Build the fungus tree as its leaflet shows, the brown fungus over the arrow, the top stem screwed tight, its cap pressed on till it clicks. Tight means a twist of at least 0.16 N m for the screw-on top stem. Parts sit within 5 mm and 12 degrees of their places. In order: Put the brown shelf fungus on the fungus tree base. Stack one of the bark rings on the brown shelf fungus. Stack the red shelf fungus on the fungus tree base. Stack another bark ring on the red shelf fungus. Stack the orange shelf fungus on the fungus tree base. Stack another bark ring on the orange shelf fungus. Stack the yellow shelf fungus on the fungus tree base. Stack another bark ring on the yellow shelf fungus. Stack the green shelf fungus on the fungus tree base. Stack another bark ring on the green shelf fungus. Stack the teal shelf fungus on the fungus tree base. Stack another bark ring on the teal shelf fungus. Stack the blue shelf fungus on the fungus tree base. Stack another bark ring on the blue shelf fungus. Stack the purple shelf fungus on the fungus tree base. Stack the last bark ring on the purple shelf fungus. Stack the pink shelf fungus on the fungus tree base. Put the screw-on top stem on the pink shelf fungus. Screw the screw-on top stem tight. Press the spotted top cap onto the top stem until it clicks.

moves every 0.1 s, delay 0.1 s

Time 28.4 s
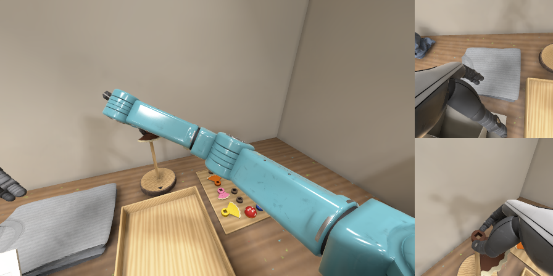C528 R447564382458579545571498571013t515527624i516565625m506545563e515552324 L406561305550586498579453459096t515512623i521394624m504394625e396548235 E464528

R501513500
R500512500
R500513500
R500512500
R500512500
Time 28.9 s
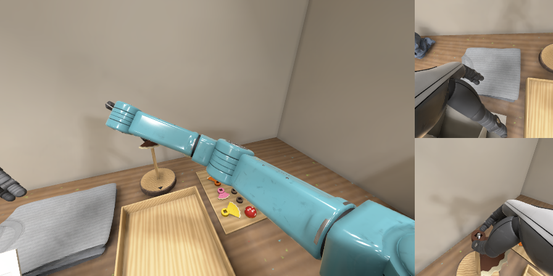C528 R447571382458579545571498571013t515527624i516565625m506545563e516556324 L406561305550586498579453459096t515512623i521394624m504394625e396548235 E464528

hold
hold
R500500500
hold
R500502500
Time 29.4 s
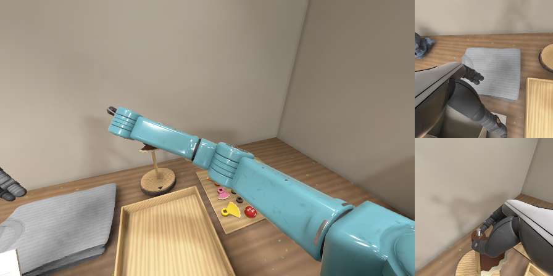C528 R447574382458579545571498571013t515527624i516565625m506545563e517558324 L406561305550586498579453459096t515512623i521394624m504394625e396548235 E464528

R500509500
R500519500t503521493
R500531500
R499539500e504517498
R500543500e504518497
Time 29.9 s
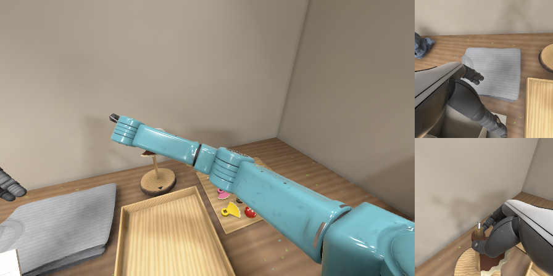C528 R447581382458579545571498571013t516527624i516565625m506545563e517562323 L406561305550586498579453459096t515512623i521394624m504394625e396548235 E464528

R500543500e503519495
R500543500e502519493
R500543500e500518493
R500543500
R499540499
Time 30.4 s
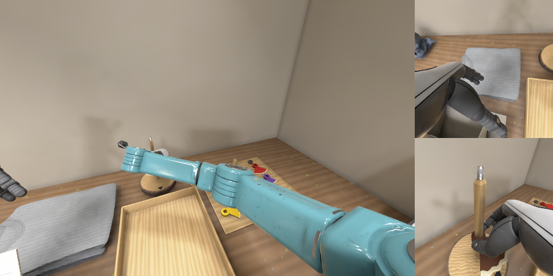C528 R447604382458579545571498571013t516527624i516565625m506545563e518572320 L406561305550586498579453459096t515512623i521394624m504394625e396548235 E464528

R500532499
R500524500t502516496i502485496
R499515500t501505499i501495499
R500510500t500499500i500501500
R500505500t500499500
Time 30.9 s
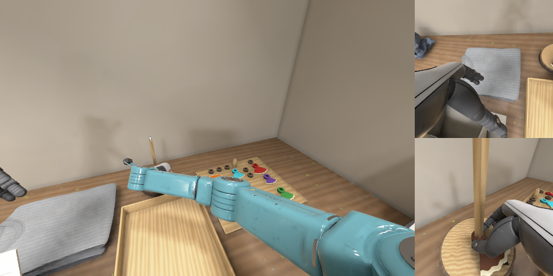C528 R447619382458579545571498571014t516527624i516566625m506545563e517578317 L406561305550586498579453459096t515512623i521394624m504394625e396548235 E464528

Rt500498500i500501500
Rt500498500i500501500
Rt500495500i500505500m500500502
Rt499494500i500506500m500499505
Rt499494500i500504500m500500506
R501499499t499497501i499500500m500500506
